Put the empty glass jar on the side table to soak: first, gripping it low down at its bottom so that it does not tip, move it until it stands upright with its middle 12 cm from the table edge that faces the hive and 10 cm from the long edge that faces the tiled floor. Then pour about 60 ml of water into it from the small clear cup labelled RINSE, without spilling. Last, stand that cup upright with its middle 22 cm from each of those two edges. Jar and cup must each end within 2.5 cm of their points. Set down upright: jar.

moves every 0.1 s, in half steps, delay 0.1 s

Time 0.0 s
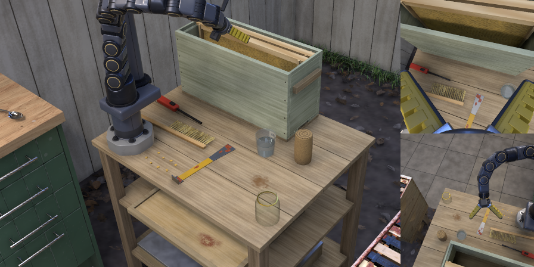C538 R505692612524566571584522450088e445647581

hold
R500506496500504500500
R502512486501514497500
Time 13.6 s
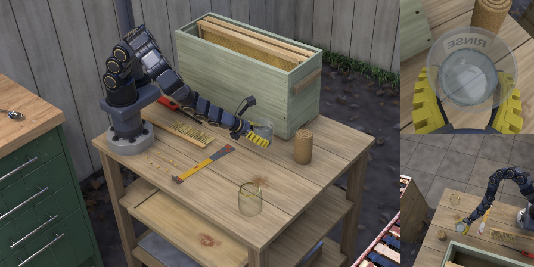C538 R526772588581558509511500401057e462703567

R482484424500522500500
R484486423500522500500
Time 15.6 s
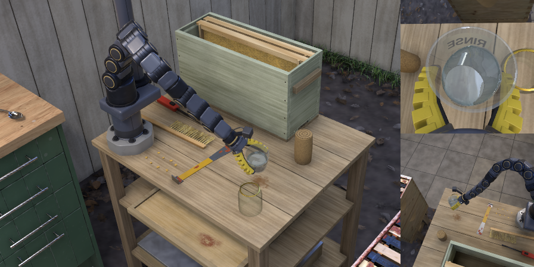C538 R519765551567572481438540433057e457688562

R496500488536542487500e502498499
R501502493526530489500
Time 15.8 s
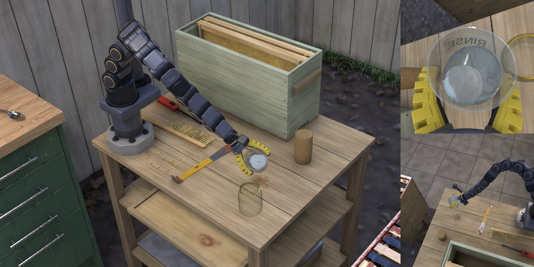C538 R519765550565573479427552456057e458687562

R504506496516520492500
R507506496513514494500
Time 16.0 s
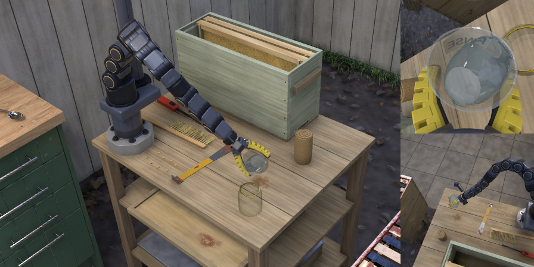C538 R519765549566572478425559470057e459687562

R506506499511512495500
R506506499510512493500e504508500
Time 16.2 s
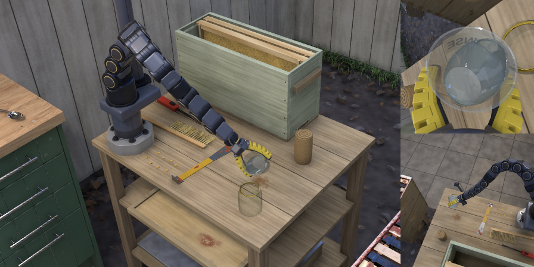C538 R519766548566572478425562478057e458689561

R506504499510510493500
R504502498511510495500
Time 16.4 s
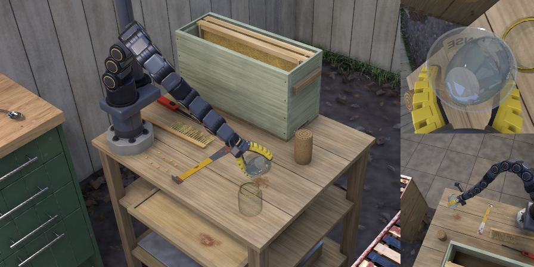C538 R520766548567571477426565484057e459690561

R504500498510512493500
R505498497510512493500e497504499
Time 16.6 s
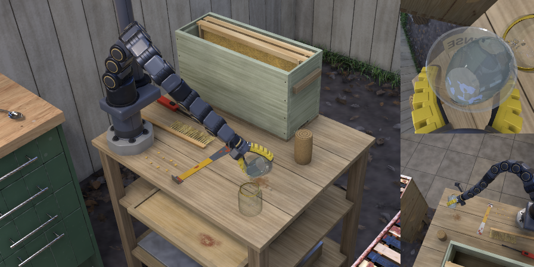C538 R521767548567570478427567489057e458691561

R505496497510510493500e499502498
R504496496512510492500e496504497
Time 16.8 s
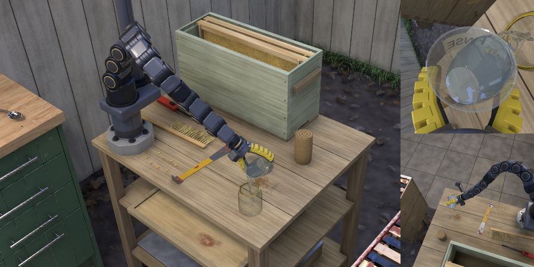C538 R521767548568569477428569495057e458692561

R504496496511512490500
R504496496509512491500
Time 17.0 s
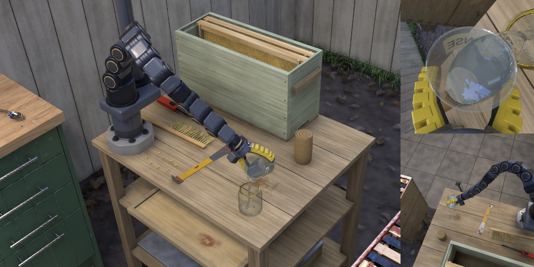C538 R522766547570568477430572501057e458692561

R504496496509510491500
R503496496511510490500
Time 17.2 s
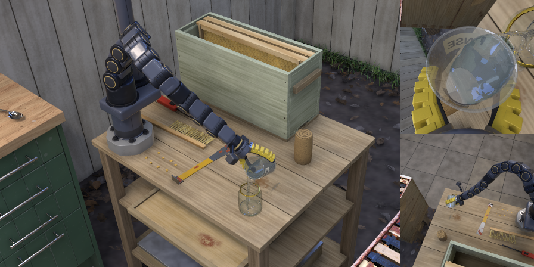C538 R522766547571566476433574507056e457693561

R502496495511510490500e492508497
R502496495509510491500e496506497
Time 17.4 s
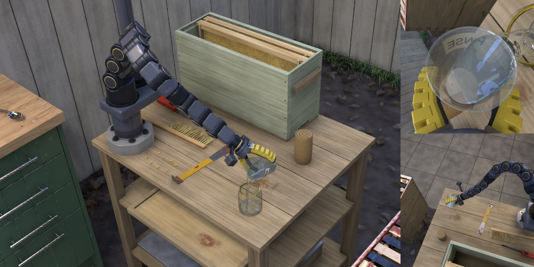C538 R523765546572565476436576513056e455695561

R502498495507508492500e495508498
R501498497504504496500
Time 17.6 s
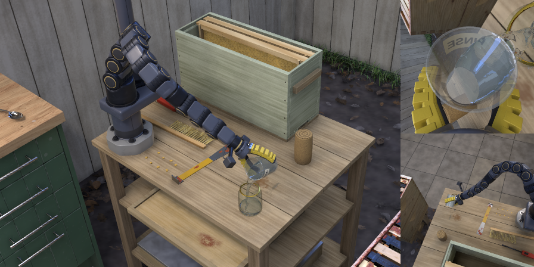C538 R523765546574563476439578518056e455695560

hold
hold
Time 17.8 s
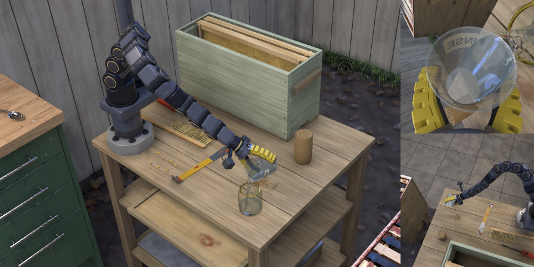C538 R523765545574562475441578521056e454696560

hold
R499502503492494506500
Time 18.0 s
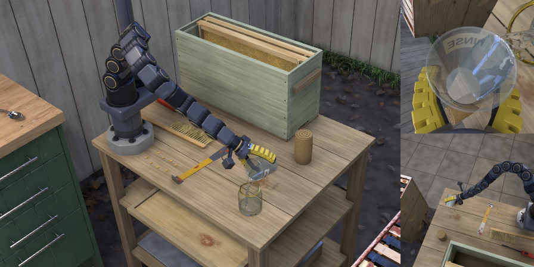C538 R523765545574562475441578521056e454696560

R496504506485486514500
R490508512476474523500
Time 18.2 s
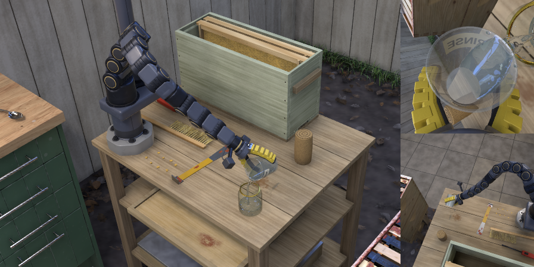C538 R523765546574563475440578518056e455695560

R487508513469464527500
R482498513464460527500
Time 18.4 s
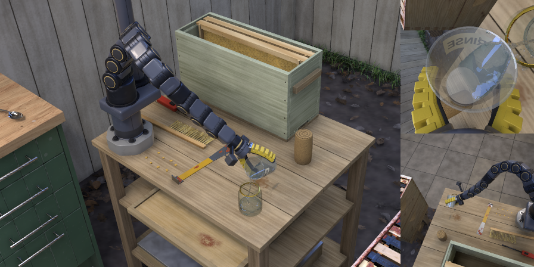C538 R522766547571567476432573505056e459692561

R479488512461456524500
R489492510462458517500
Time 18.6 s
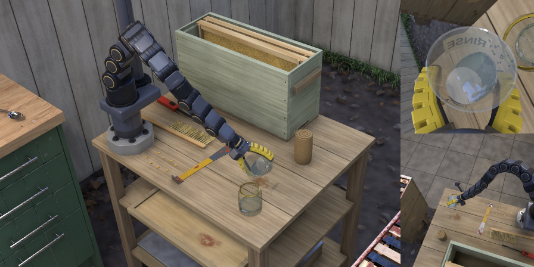C538 R520766548567571478426565484056e462688562

R501498511462460510500
R504500513463460507500
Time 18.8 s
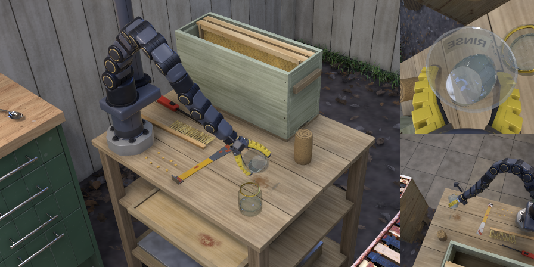C538 R519765549566572478426556463056e464684564

R505502515465460506500
R504502518466460504500
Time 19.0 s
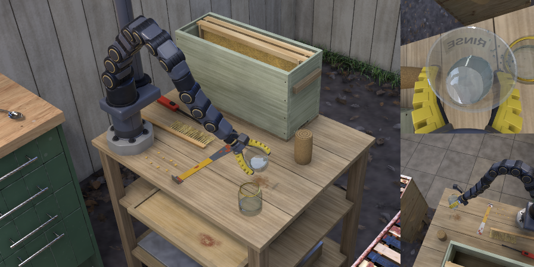C538 R519765551567571479432547444056e466684566

R502506521466458504500
R496514529467458501500
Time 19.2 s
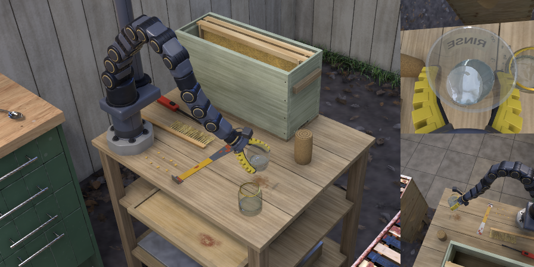C538 R519765552569569480441538428056e469684568

R492524538468456498500
R488532548470456495500
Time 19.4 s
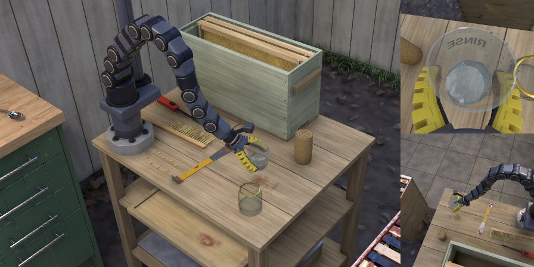C538 R519767556572567483454527415056e471685571

R482540558473454491500
R480542559475454490500
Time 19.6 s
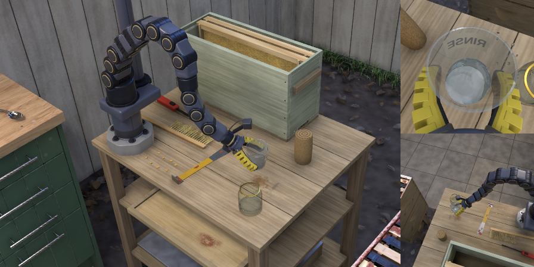C538 R518770561576564488470518406056e474689574

R483546555478458491500e510558502
R487554542483468493500e499560476
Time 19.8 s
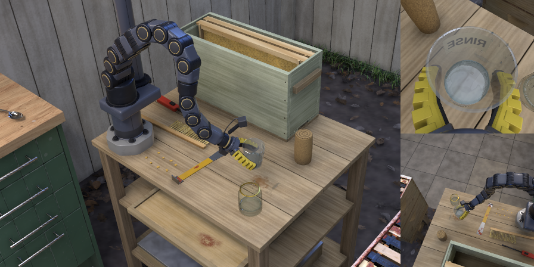C538 R516775567579561496488509401056e476695577

R492556524489480496500e494558465
R496544511e494544470
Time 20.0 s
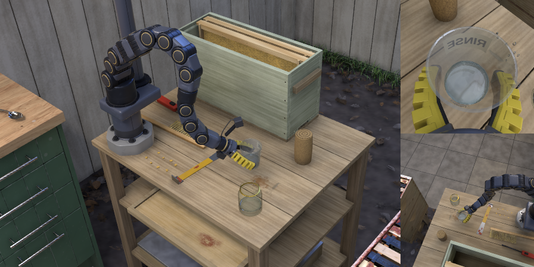C538 R514780572581558503502502400056e476702574

R498526501497498499500e495526480
R500512500
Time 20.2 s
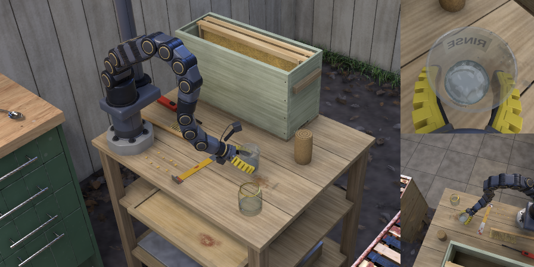C538 R514786574581558505506501400056e476708571

hold
hold
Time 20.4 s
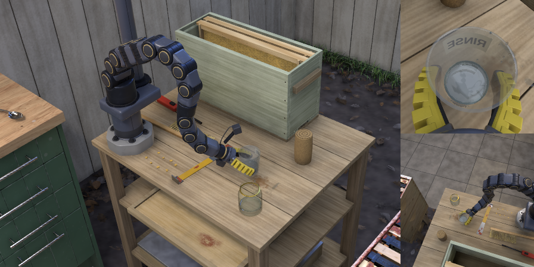C538 R514787574581558505506500400056e475709570

hold
R499506498
